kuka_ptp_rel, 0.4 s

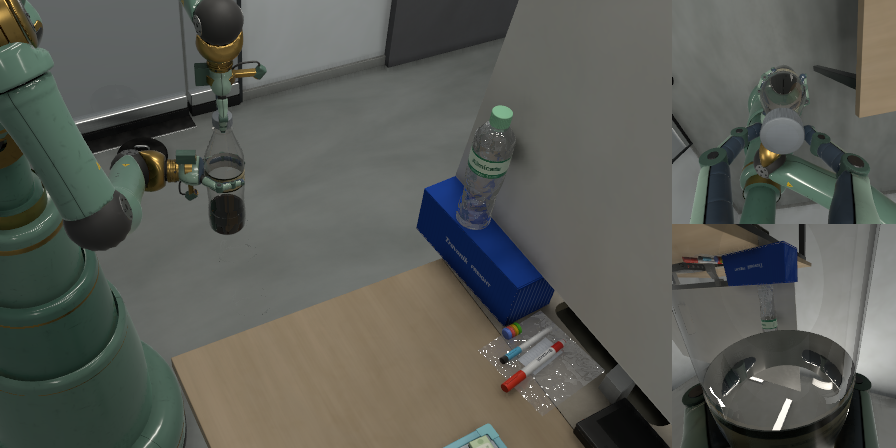R joints 16 31 -75 92 -67 -91 23, 348 -154 148, 92 -40 0, 40 92 0, 33, tips 0 -26 95, 0 18 95. L joints 79 -8 -92 79 -102 87 -19, 324 -146 259, -1 0 -100, -28 -96 1, 27, tips 0 18 97, 0 -20 97. Torso joints 492. Camera -15 -1054 1065, 36 58 -73, 89 -46 7

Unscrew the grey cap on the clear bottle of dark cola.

R: PTP_REL {A1 0.01, A2 0.06, A3 0.01, A4 0.16, A5 0.02, A6 -0.03, A7 -0.10}
R: GRIP(18.6)
L: PTP_REL {A1 -2.74, A2 0.02, A3 3.17, A4 0.37, A5 -3.75, A6 3.10, A7 38.22}
L: GRIP(8.7)
L: SET_thumb({thumb_x 0.0, thumb_y -23.4, thumb_z -15.4})
L: SET_index({index_x 0.0, index_y 32.4, index_z -25.3})
